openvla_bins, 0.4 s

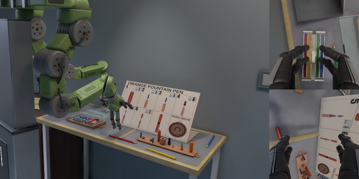R -65 149 1501, 30 71 64, 41 -70 58, 126, tips 18 -73 147, 18 73 147, -18 73 147, -18 -73 147. L -167 99 1842, 21 98 0, -68 14 -72, 25, tips 18 21 147, 18 -20 147, -18 -21 147, -18 21 147. Base. Camera 598, 4 -97 -23

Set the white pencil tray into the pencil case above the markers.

128 128 128 128 128 128 255 128 128 128 128 128 128 128 128 128 128 128 128 128 138 132 128 128 128 51 128 128 128 128 128 128 128 128 128 128 128 128 128 128 128
